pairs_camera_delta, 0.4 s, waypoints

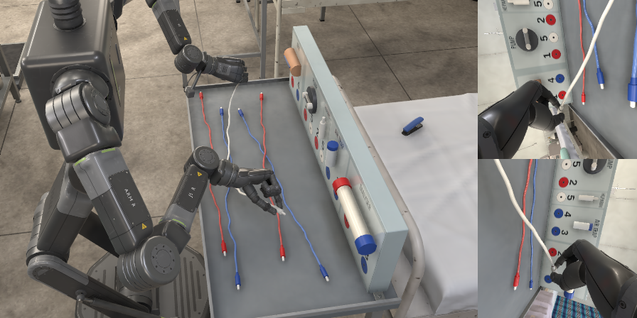R 93 122 1251, 59 81 -1, 71 -51 49, 1, tips 14 36 124, 16 58 125, 6 45 62, -10 43 56, -22 41 51. L 9 -276 1670, 39 -7 92, -89 -30 36, 1, tips 15 -36 124, 16 -59 125, 7 -45 63, -10 -43 56, -22 -41 51. Base. Camera 1064, -1 -72 -69

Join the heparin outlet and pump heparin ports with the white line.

R: position x=+35 y=-33 z=+40 rotation rx=-0.1 ry=-13.5 rz=-11.6 grip=-1 thumb thumb_x=+2 thumb_y=+12 thumb_z=-4 index index_x=+3 index_y=-14 index_z=-5 middle middle_x=+0 middle_y=+0 middle_z=+0 ring ring_x=+0 ring_y=+0 ring_z=+0 little little_x=+1 little_y=+0 little_z=+1 | L: position x=+47 y=+29 z=-26 rotation rx=-0.3 ry=+12.7 rz=+13.4 grip=-1 thumb thumb_x=+1 thumb_y=-12 thumb_z=-4 index index_x=+2 index_y=+14 index_z=-5 middle middle_x=+0 middle_y=+0 middle_z=+1 ring ring_x=+0 ring_y=+0 ring_z=+0 little little_x=+0 little_y=+0 little_z=+1 | base forward=+0 left=+0 turn_left=+0.0
